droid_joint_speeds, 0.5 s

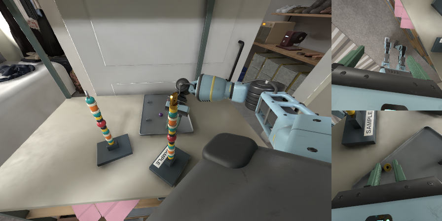R joints 95 68 -79 88 -55 84 -98, 450 -344 22, -25 63 -73, 93 37 0, 31. L joints 154 48 -85 128 129 -99 84, 318 181 287, 0 0 -100, 0 -100 0, 110. Torso joints 392. Base. Head -43 40. Camera 182 -58 465, 56 -52 -65, -68 -73 0

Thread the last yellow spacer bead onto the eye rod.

[0.01, 0.00, 0.00, 0.00, 0.00, 0.02, 0.03, 0.88, 0.00, 0.00, 0.00, 0.00, 0.00, 0.00, 0.00, 0.00, 0.000, 0.000, 0.000, 0.000, 0.00, 0.00]
